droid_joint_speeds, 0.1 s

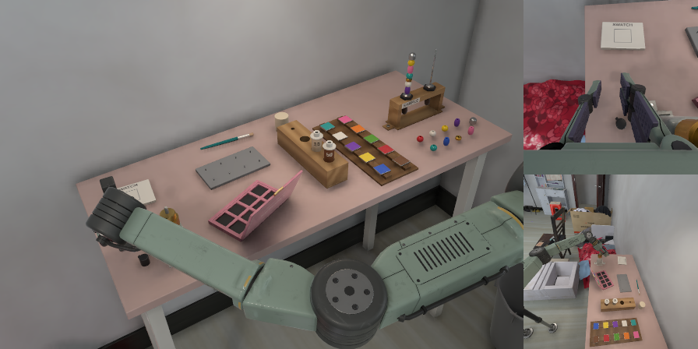R joints -88 83 77 61 76 63 42, 740 535 59, 68 -9 -73, -14 -99 0, 31. Torso joints 580. Base. Camera -4 620 728, 68 -38 -63, -53 -85 -7

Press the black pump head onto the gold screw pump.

[-0.24, -0.03, 0.02, 0.30, 0.02, 0.00, -0.08, 0.74, 0.000, 0.000, 0.000, 0.00]
